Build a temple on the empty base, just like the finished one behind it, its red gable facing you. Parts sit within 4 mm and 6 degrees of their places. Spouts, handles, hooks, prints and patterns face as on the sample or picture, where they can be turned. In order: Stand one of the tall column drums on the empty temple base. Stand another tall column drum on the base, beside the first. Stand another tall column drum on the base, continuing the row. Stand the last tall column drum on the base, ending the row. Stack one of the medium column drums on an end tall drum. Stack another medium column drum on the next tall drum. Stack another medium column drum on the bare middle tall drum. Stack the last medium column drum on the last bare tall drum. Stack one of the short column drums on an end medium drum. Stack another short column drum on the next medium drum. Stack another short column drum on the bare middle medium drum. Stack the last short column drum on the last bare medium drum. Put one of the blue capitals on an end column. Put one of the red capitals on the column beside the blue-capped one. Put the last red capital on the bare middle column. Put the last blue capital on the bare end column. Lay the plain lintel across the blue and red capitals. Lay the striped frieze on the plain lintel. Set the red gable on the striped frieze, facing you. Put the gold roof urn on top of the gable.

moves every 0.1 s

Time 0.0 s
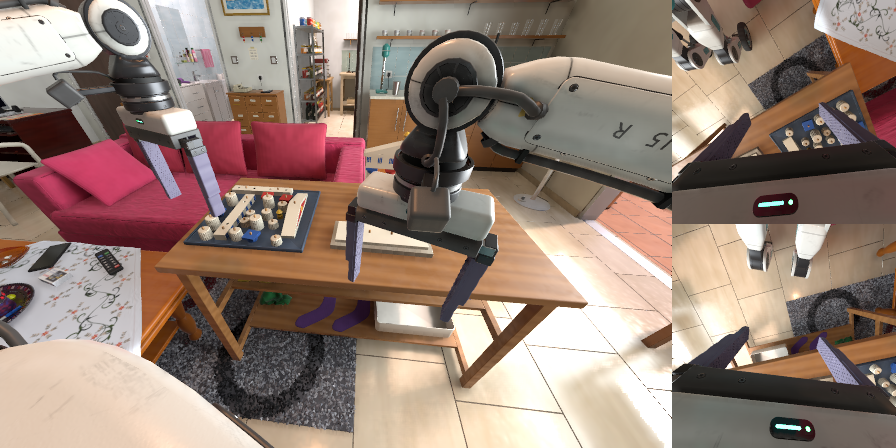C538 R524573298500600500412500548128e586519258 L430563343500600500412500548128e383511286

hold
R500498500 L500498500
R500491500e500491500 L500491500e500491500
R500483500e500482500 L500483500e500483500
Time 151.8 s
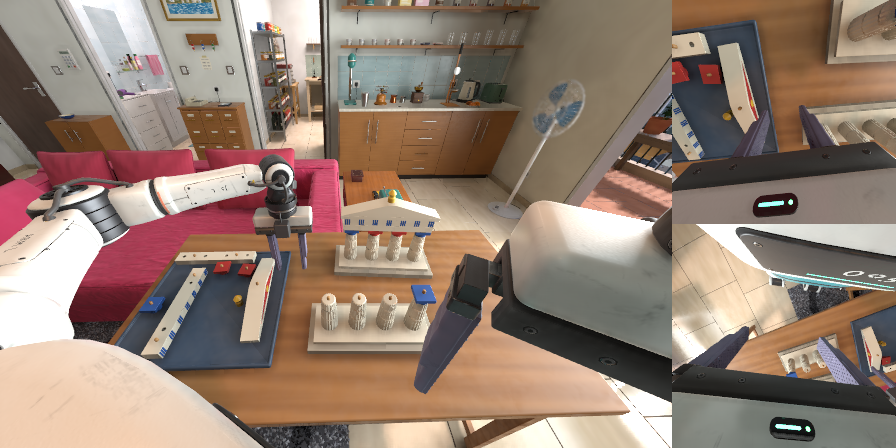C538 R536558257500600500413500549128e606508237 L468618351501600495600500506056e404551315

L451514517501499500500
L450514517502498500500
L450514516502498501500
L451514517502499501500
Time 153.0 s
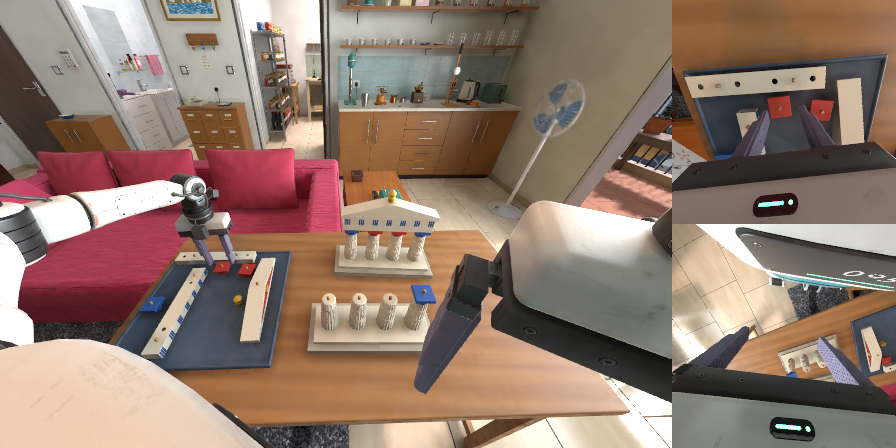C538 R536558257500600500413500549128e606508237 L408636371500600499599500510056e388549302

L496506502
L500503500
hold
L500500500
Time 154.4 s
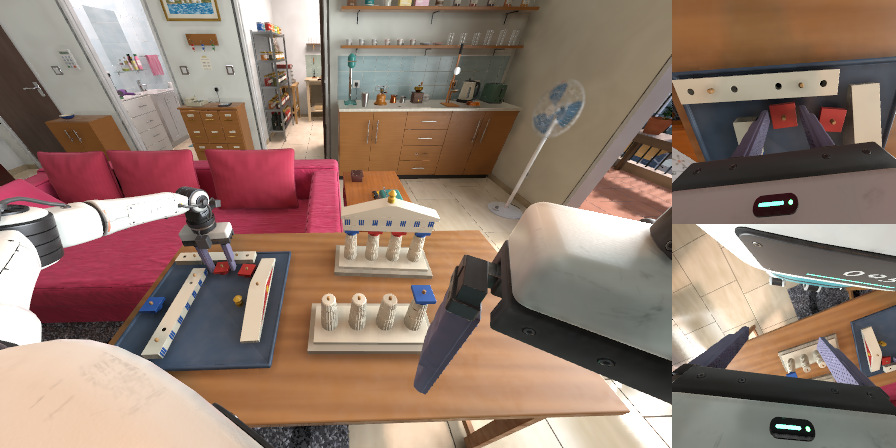C538 R536559257500600500413500549128e606508237 L407645372500600500599500511056e391551303

hold
L500500500500500500472
hold
hold
hold
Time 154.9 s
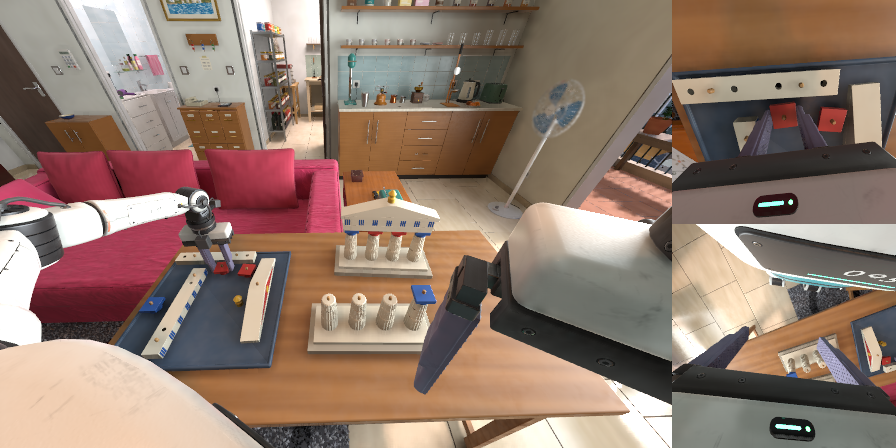C538 R536559257500600500413500549128e606508237 L407645372500600500599500511043e390551303

hold
hold
L500497500
L501492500
L507484497
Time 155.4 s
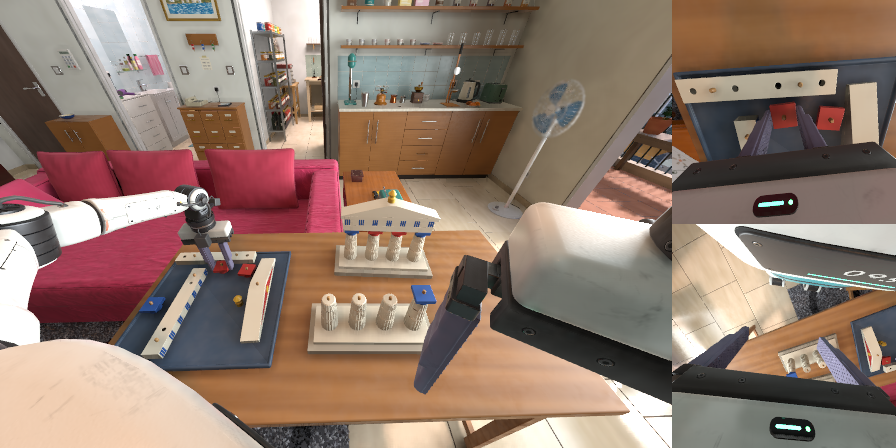C538 R536559257500600500413500549128e606508237 L408642371500600500599500511043e390551303

L518477493
L529475489
L540478485
L546483482
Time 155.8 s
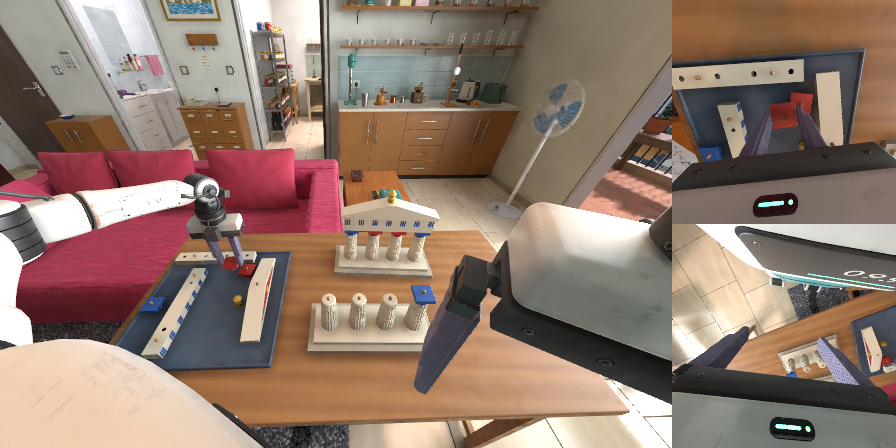C538 R536559257500600500413500549128e606508237 L422632366499600500599501511043e388548301

L549486482500501499500
L549487481499502499500
L549488481499502500500
L549488482
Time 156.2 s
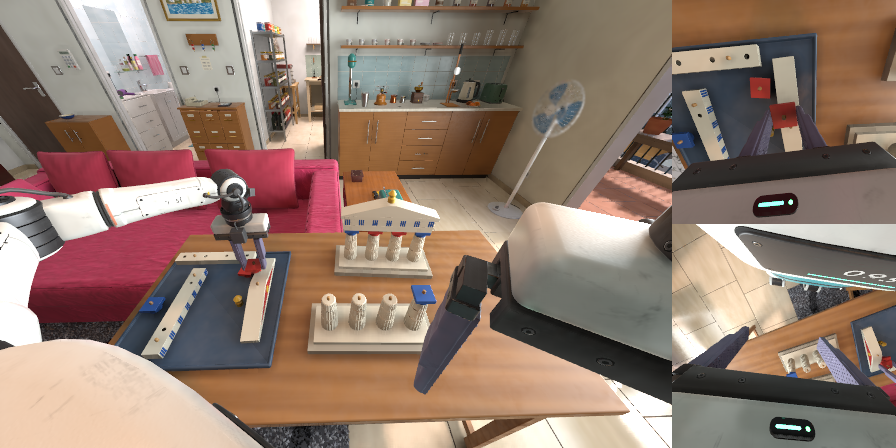C538 R536559257500600500413500549128e606508237 L444627358499600500600501509043e391549304

L549488481500502499500
L549488481e517502515
L548487482499502500500e522502518
L549487482e526504519
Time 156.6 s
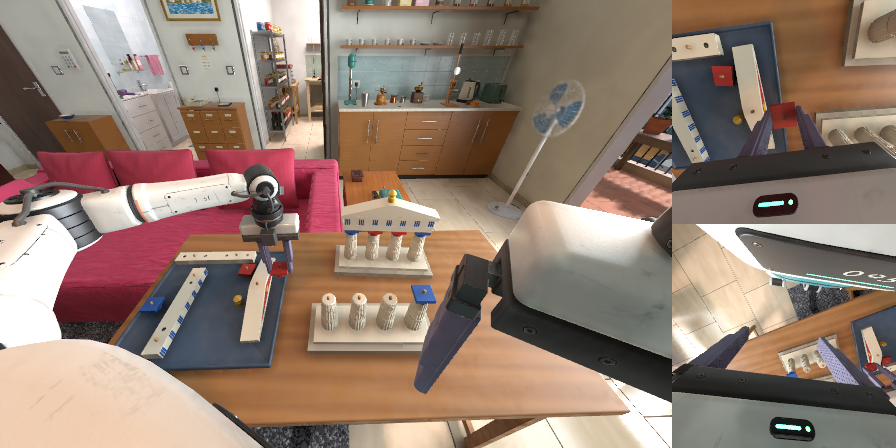C538 R536558257500600500413500549128e606508237 L465621349500600500600500506043e399550311

L549488481500501500500e527503518
L549488481500502499500e531504518
L548488481e535503518
L549488481500501500500e537503517
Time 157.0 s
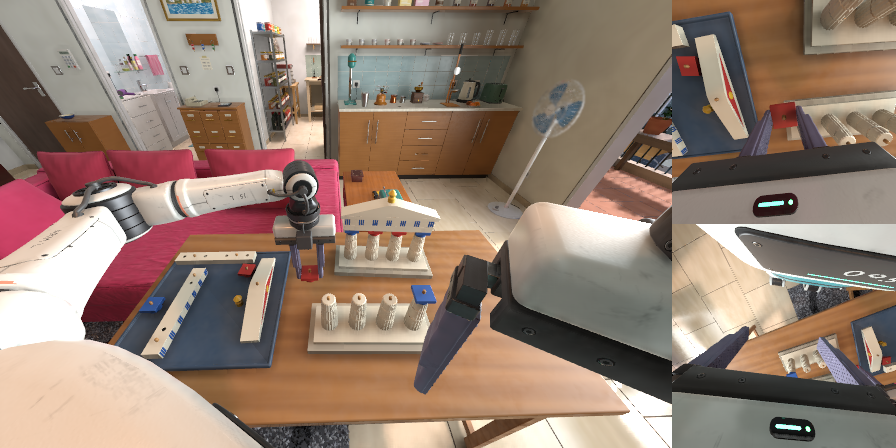C538 R536559257500600500413500549128e606508237 L487616341500600500600500504043e413552319

L549488482500502500500
L549487482
L548487481500502499500
L548488481
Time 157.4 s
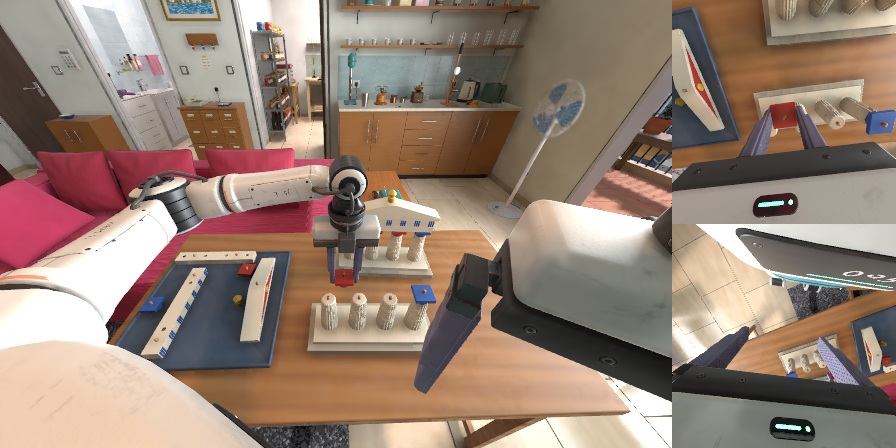C538 R536558257500600500413500549128e606508237 L508610333500600500600500501043e432552325

L548488482
L547489482500501500500
L543491484
L534497487
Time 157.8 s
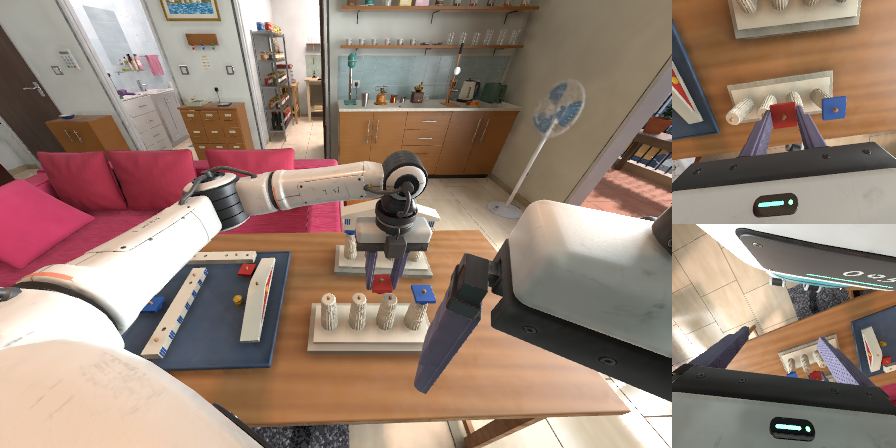C538 R536558257500600500413500549128e606508237 L528606325499600500600501500043e452551326

L522503492
L511506496
L504506498
L501504500
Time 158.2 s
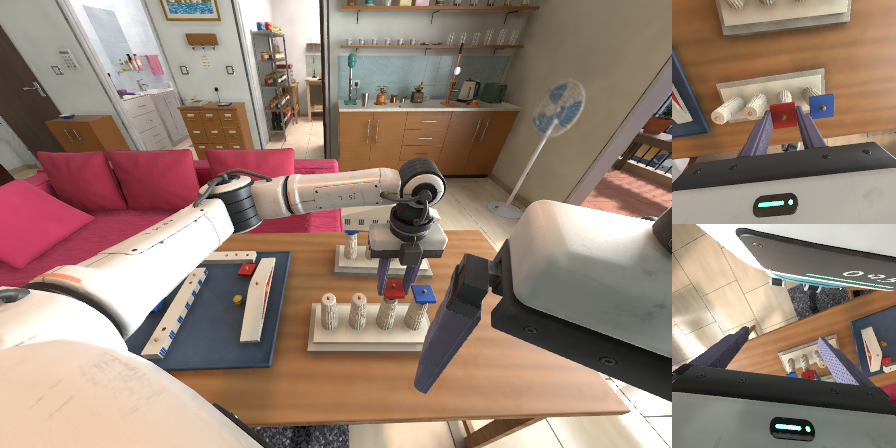C538 R536558257500600500413500549128e606508237 L533608323500600500600500500043e458551326

L500502500
hold
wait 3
L499503500
L499506500500501500500
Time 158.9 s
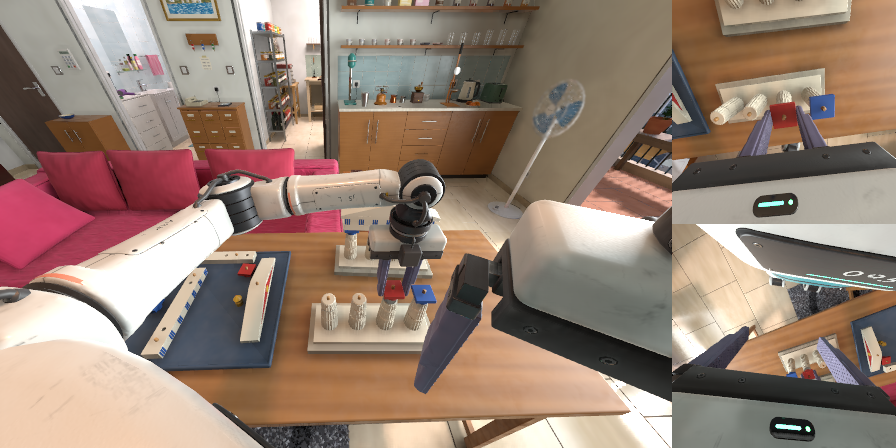C538 R536558257500600500413500549128e606508237 L532609324500600500600500500043e458552326

L500508500
L500507500
L500506500
L500505500
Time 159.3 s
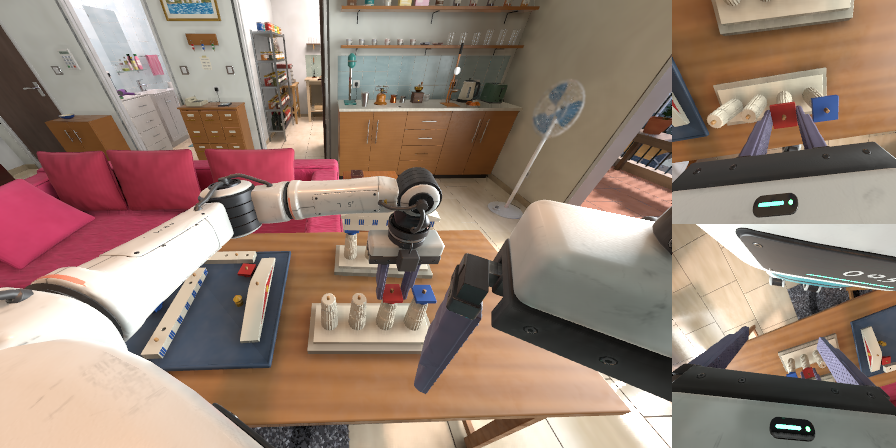C538 R536558257500600500413500549128e606508237 L532612323500600500600500499043e458553325

L500503500
hold
hold
L500501500500500500510
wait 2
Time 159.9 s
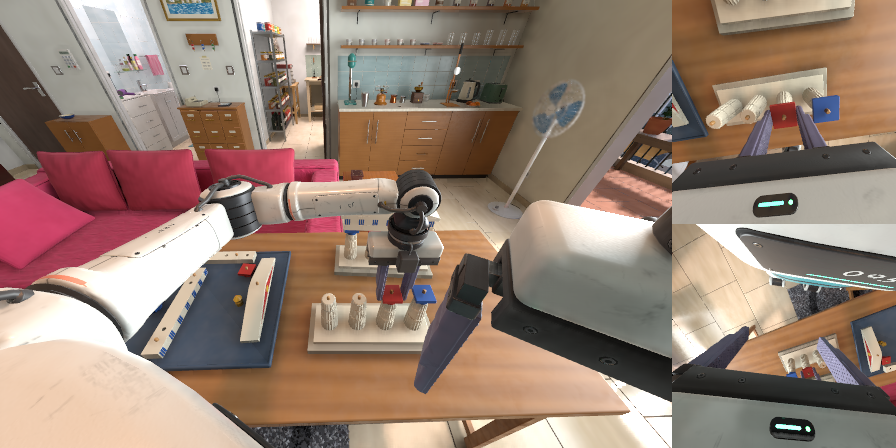C538 R536558257500600500413500549128e606508237 L532613324500600500600500499051e458554325

hold
hold
hold
L500497500
L500491500
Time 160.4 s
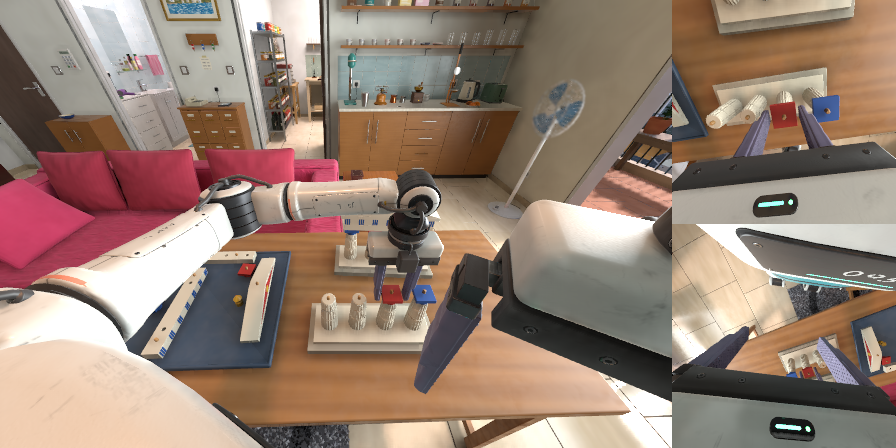C538 R536558257500600500413500549128e606508237 L532612323500600500600500499053e458554325

L500481501
L499472501
L491472503
L480479508e480486504
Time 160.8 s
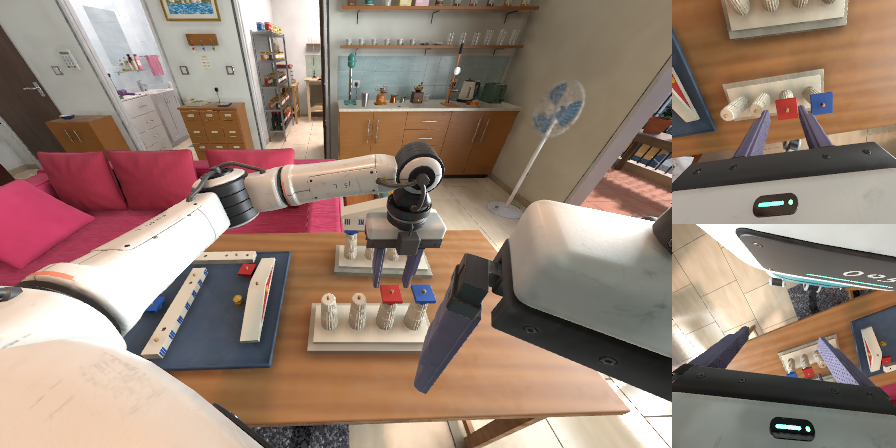C538 R536558257500600500413500549128e606508237 L529601325500600500600500500053e457549326

L468491514499504500503e468489504
L458503519499509500500
L455509520500513500500
L459512518500517500500
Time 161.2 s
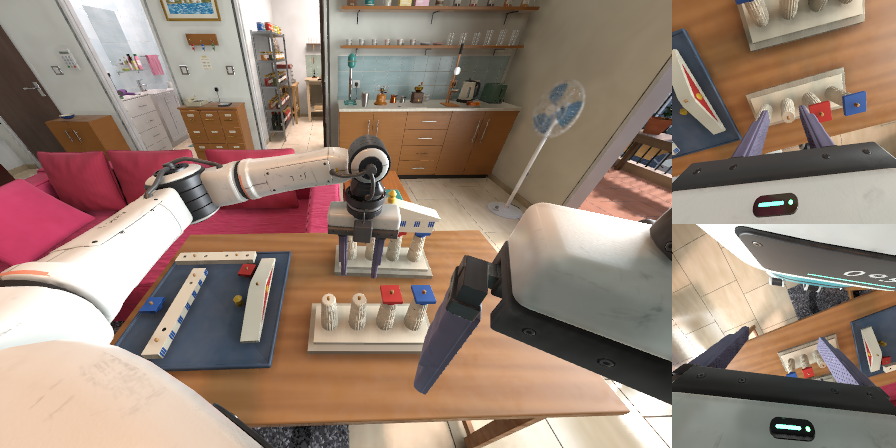C538 R536559257500600500413500549128e606508236 L512602333501600500599499484056e440547327

L464512516500519501500
L466511515500519501500
L467511514500519500500
L467511514500519500500
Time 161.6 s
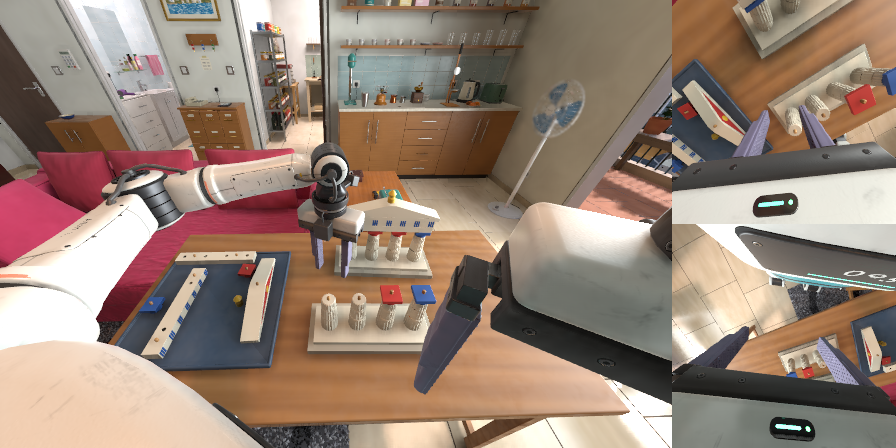C538 R536559257500600500413500549128e606508237 L497608339501600500590499456056e425549324

L467511514500519501500
L467511514500519501500
L467511514500519500500
L467511514500519500500
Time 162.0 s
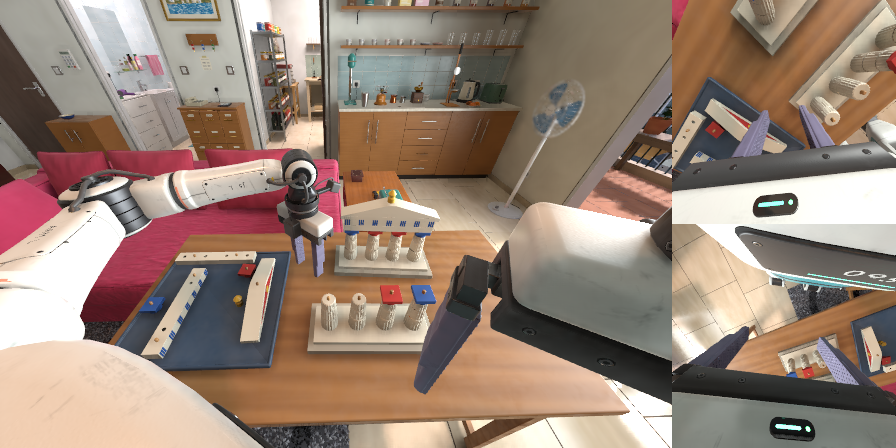C538 R536559257500600500413500549128e606508237 L482612345500600499573500432056e413549320

L467511514500520500500
L467510515500520500500
L467511515501519500500
L467511514501519500500
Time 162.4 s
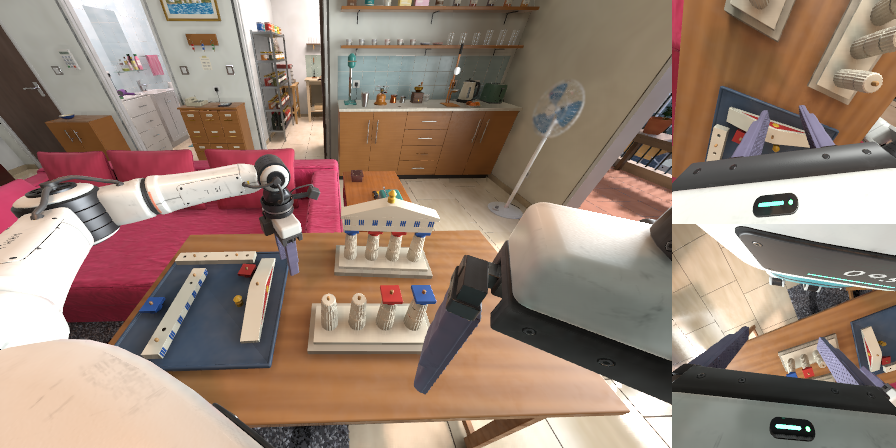C538 R536559257500600500413500549128e606508237 L467617352500600500550500414056e403549314

L467511514500519501500
L467511514500519501500
L468511514500519500500
L467511514500519500500
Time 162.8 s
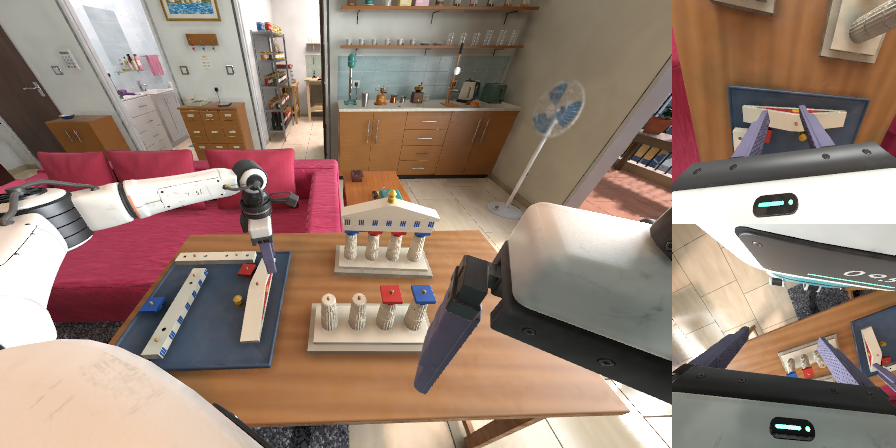C538 R536559257500600500413500549128e606508237 L453622358500600499523500403056e397549310

L466511515500519500500
L464512516500519500500
L461515517500518500500
L459518518501514500500
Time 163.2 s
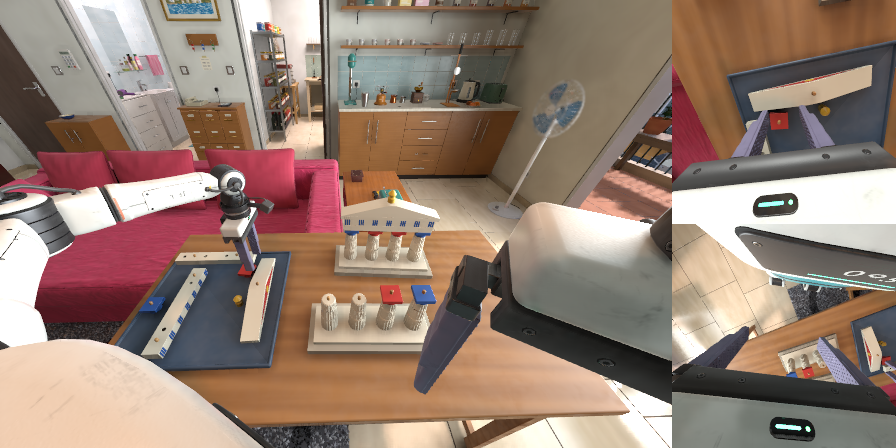C538 R536559257500600500413500549128e606508237 L436628365500600499496499400056e393548306

L467521514501509501500
L480522509
L491519504500502500500
L497512501
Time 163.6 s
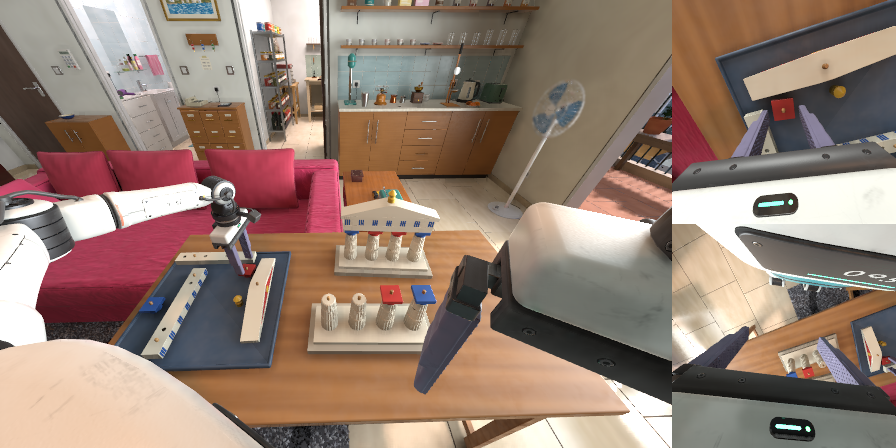C538 R536559257500600500413500549128e606508236 L428637369500600499490499401056e392550306

L500505500
hold
L501500500
hold
hold
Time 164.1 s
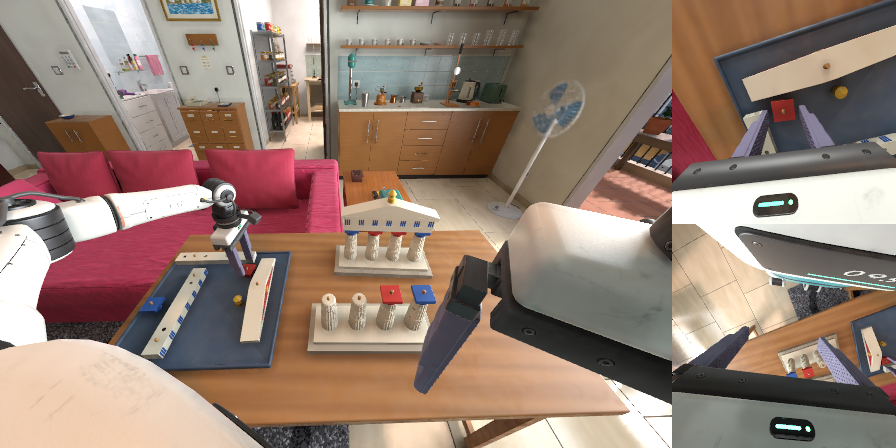C538 R536559257500600500413500549128e606508237 L428638369500600500490500401056e393551306

L500500500
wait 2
L500504501
L500509501501500500500
L500513500e501500501
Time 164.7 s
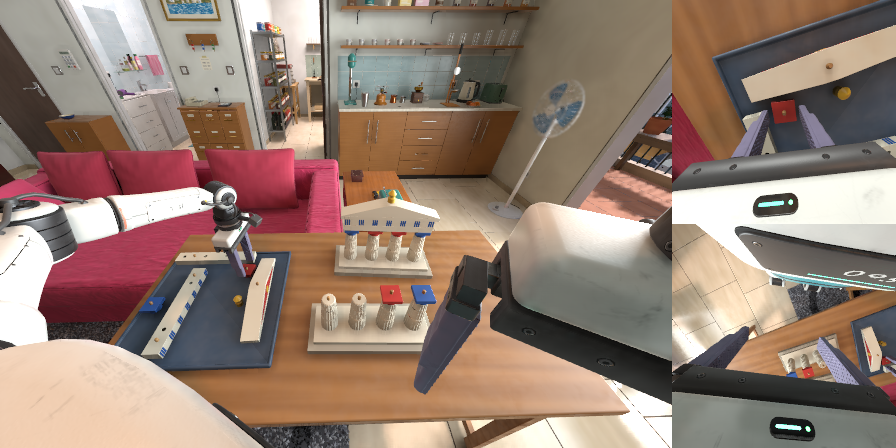C538 R536559257500600500413500549128e606508237 L428640369500600500490500401056e393551306

L500515500
L500512501
L500508499
L500503500
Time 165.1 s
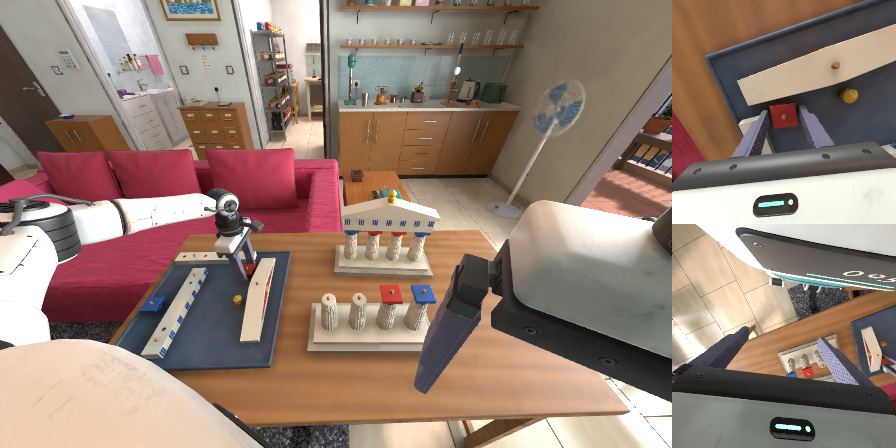C538 R536558257500600500413500549128e606508236 L428644369500600500490500401056e394552307

L500501500
hold
L500500500500500500472
hold
hold
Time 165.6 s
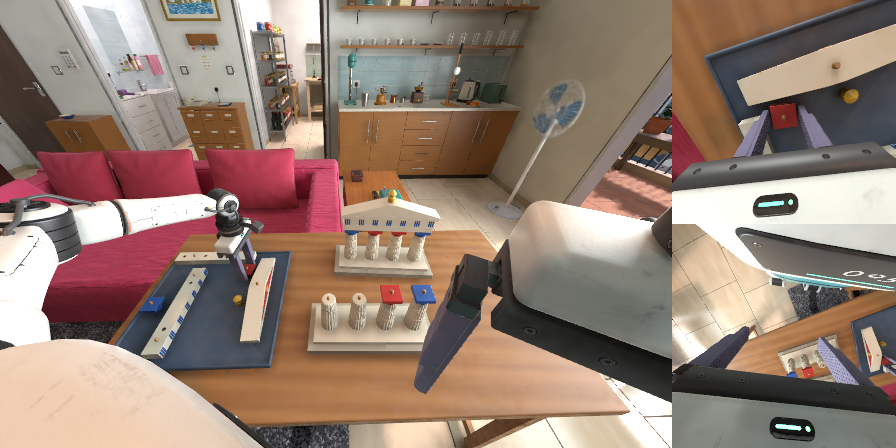C538 R536558257500600500413500549128e606508237 L428645369500600501490501401044e394552307

hold
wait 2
L500499500
L500494500
L500487500
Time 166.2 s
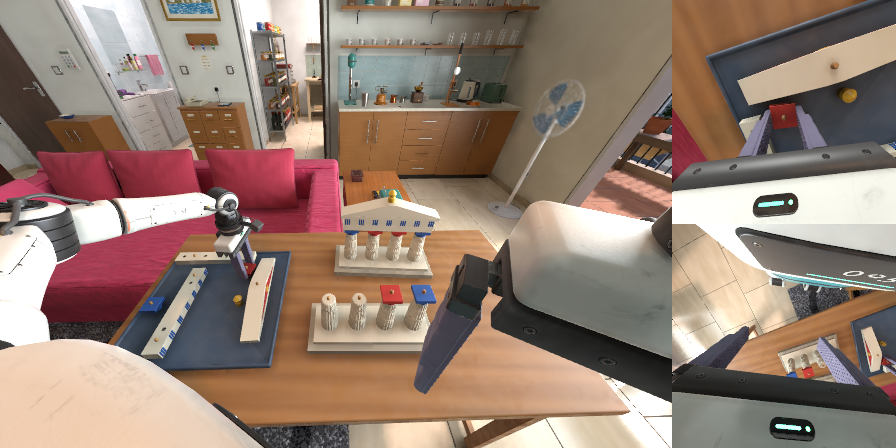C538 R536558257500600500413500549128e606508236 L428643369500600501490501401043e394552306

L501477500
L503469498
L513467493
L523469488
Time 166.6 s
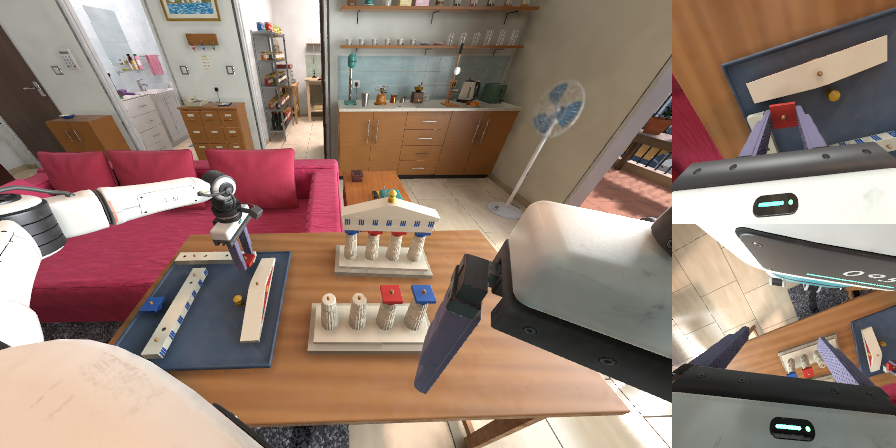C538 R536558257500600500413500549128e606508237 L431632367500600501490501401043e391548305

L534474483
L541479479499499500500
L544484477499498500500
L545487476
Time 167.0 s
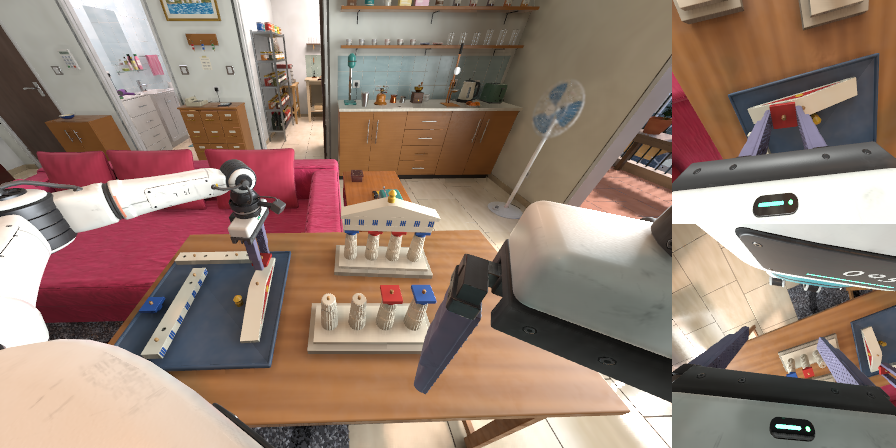C538 R536559257500600500413500549128e606508237 L450621357499600501492501400043e394547307

L545488476499498500500
L545488476e517499514
L545488477500498499500
L545488477500498499500
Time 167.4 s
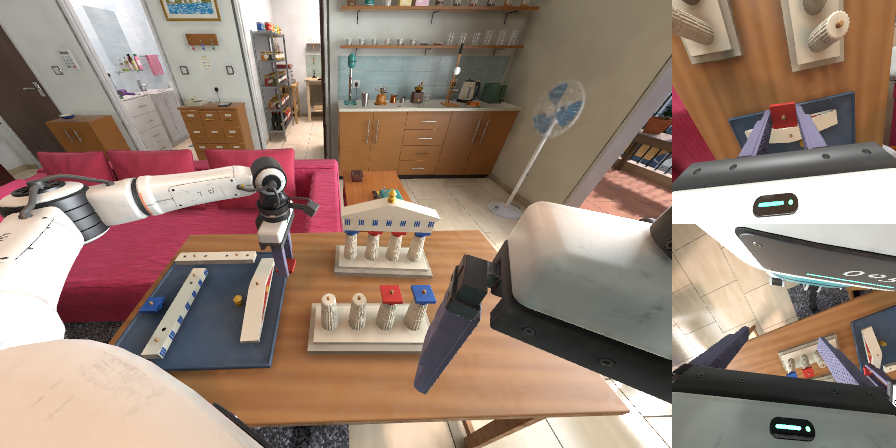C538 R536559257500600500413500549128e606508237 L470616347500600501495501400043e401548313

L545488476499498500500
L545488476499498500500
L545488476500498500500
L545488477500498500500
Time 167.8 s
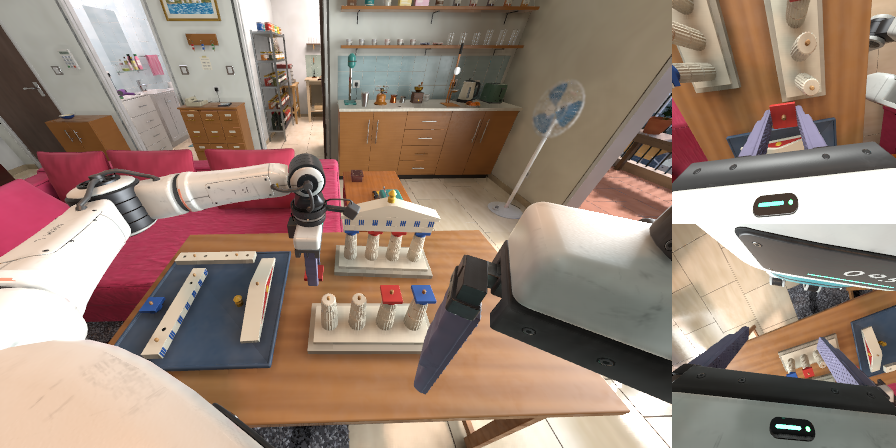C538 R536559257500600500413500549128e606508237 L490611336499600500498500400043e415549321

L545488477
L545488477500499499500e540495512
L541490478500498499500
L535494481
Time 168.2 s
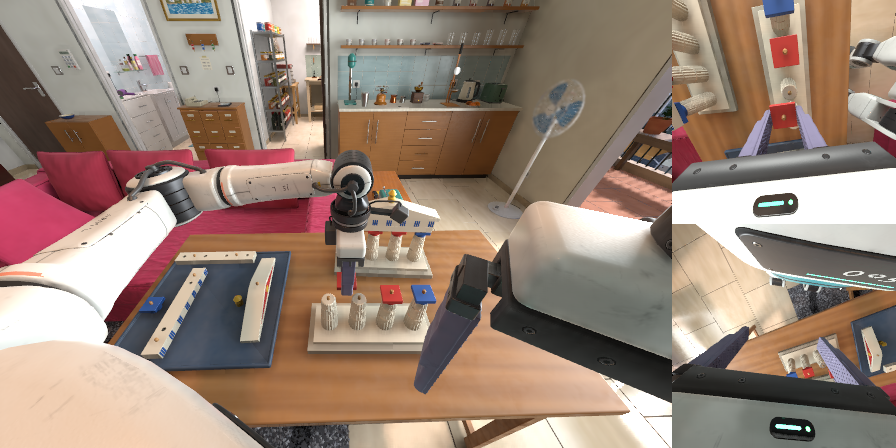C538 R536559257500600500413500549128e606508237 L509606327499600500500500400043e433548326

L525500487
L515506493
L506507497
L501506499
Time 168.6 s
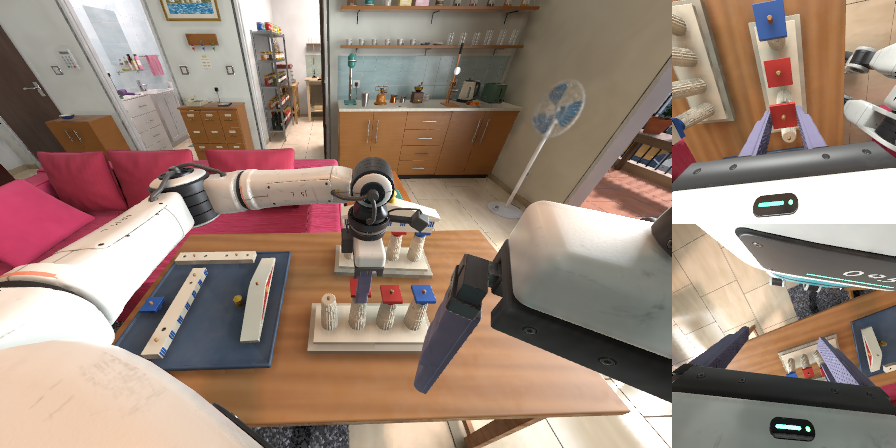C538 R536558257500600500413500549128e606508237 L514608324500600500500500400043e440549327

hold
L500501500
hold
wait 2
L500503499
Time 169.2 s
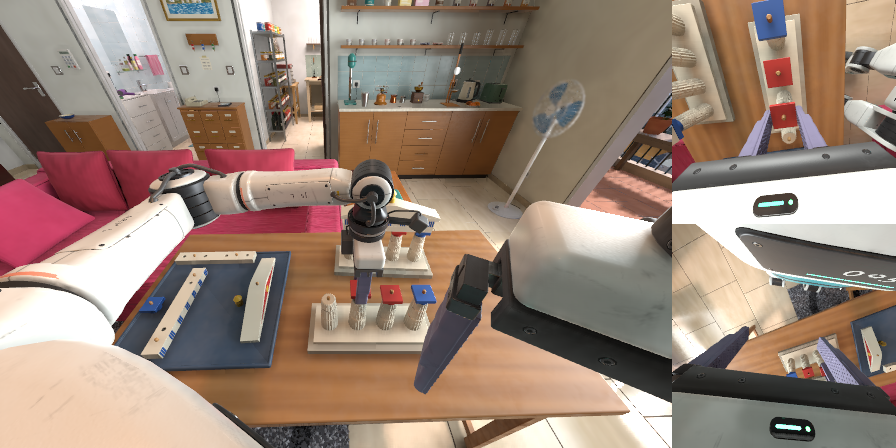C538 R536559257500600500413500549128e606508237 L514609324500600500500500400043e440549327

L501506499
L501507500
L501507500
L500506500
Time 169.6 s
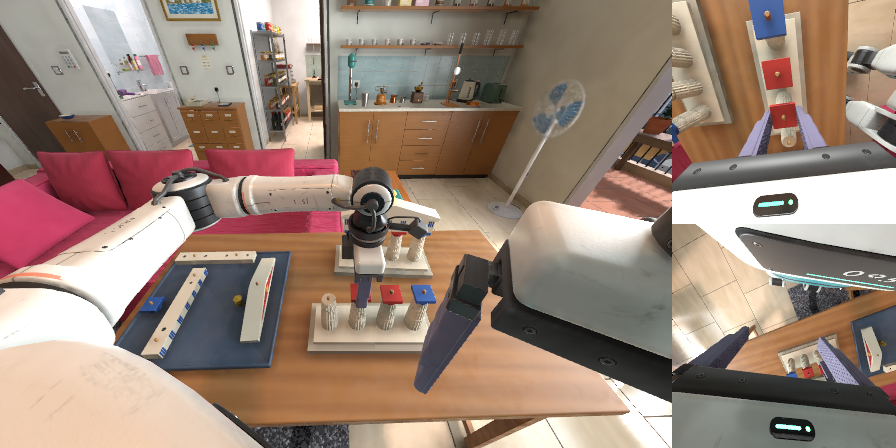C538 R536559257500600500413500549128e606508237 L515612323500600500500500400043e440551327

L500505500
L500503500
hold
hold
L500500500500500500510
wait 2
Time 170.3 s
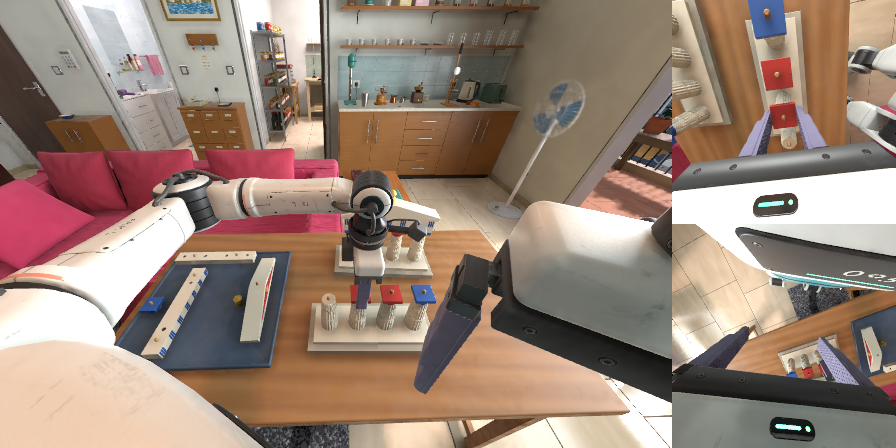C538 R536559257500600500413500549128e606508237 L515613324500600500500500400043e440551326

hold
hold
hold
L500497500
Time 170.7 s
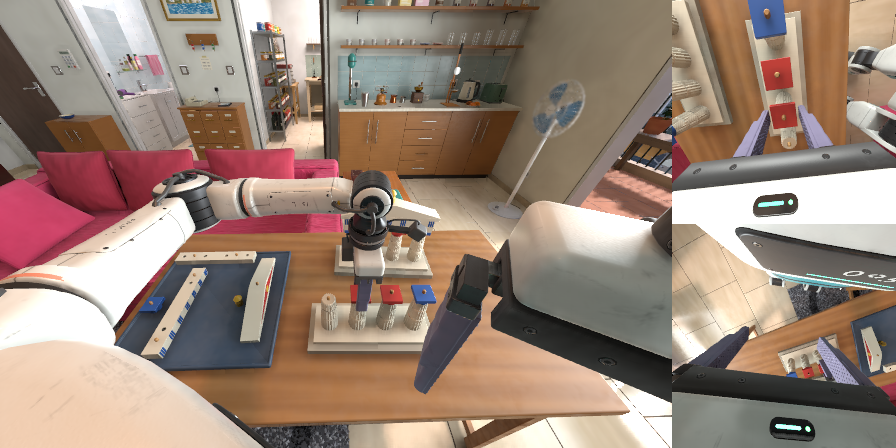C538 R536559257500600500413500549128e606508237 L515613323500600500500500400053e440551326

L500491500
L498484500499500500503
L496478500
L486480502
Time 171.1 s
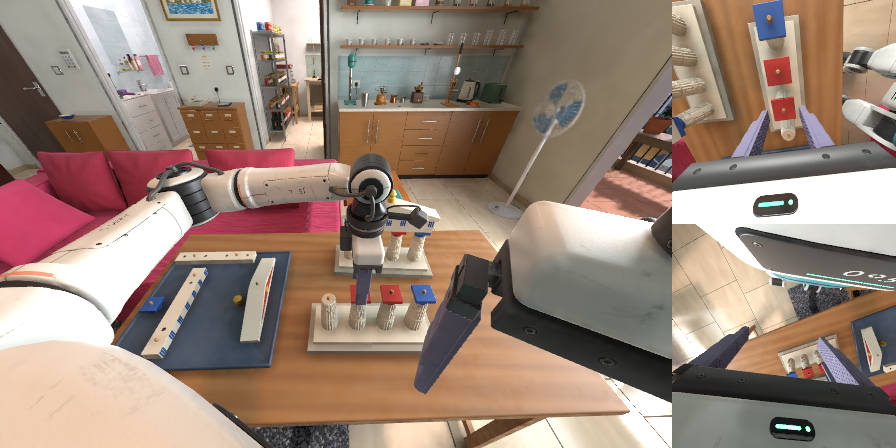C538 R536559257500600500413500549128e606508237 L513605324500600499500499400056e439549327

L472488502
L460498504
L452506505
L448511505
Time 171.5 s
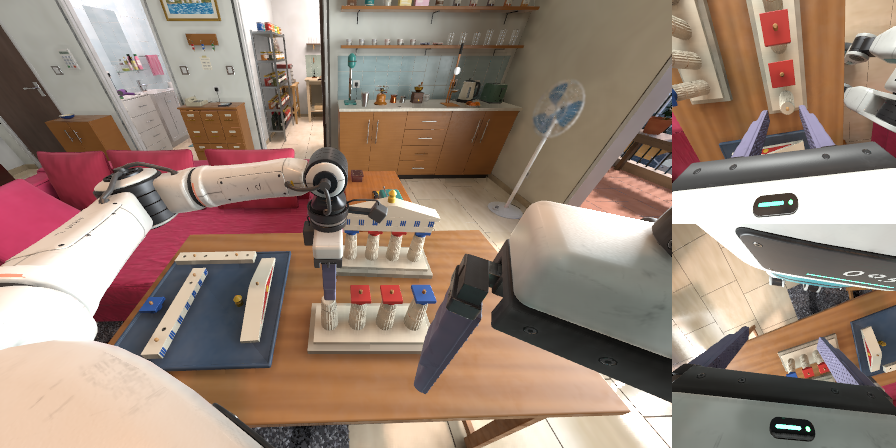C538 R536559257500600500413500549128e606508236 L495605325500600500500500400056e423548324

L447512505
L447512505
L447513505
L447513505
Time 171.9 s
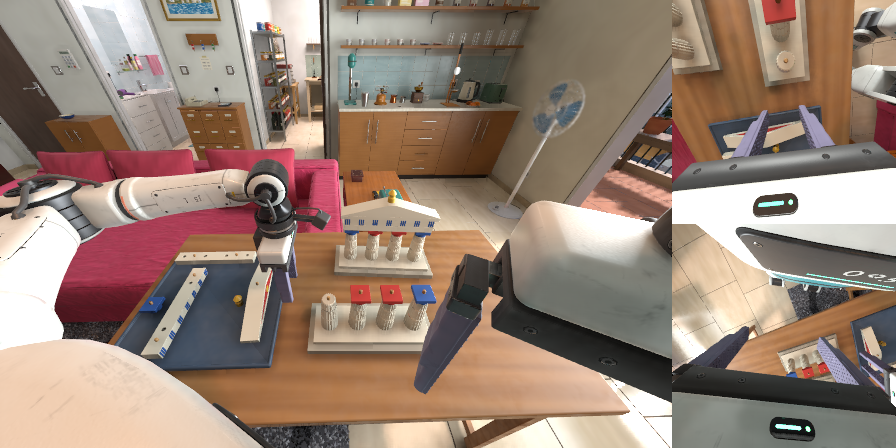C538 R536559257500600500413500549128e606508236 L471611328500600500500500400056e401547313

L448513505500499501500
L448512505
L447512504
L447513505
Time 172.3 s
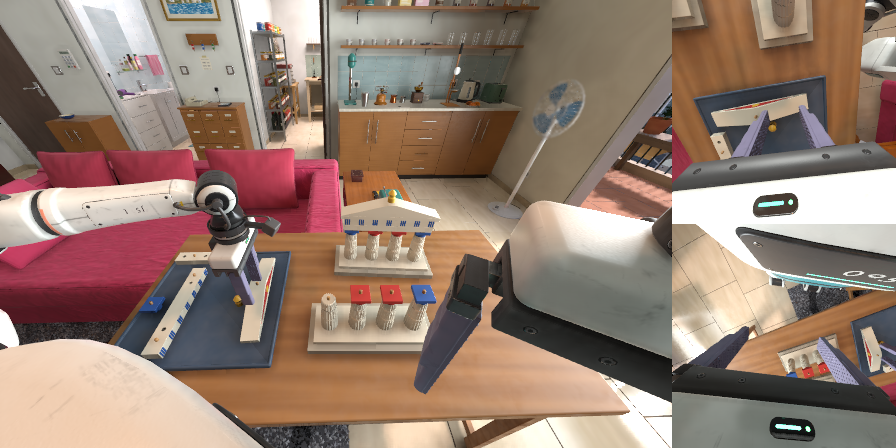C538 R536559257500600500413500549128e606508237 L448616330500600499501499400056e384543297

L447513505
L447512505
L448512505
L448513505500499500500e487490471
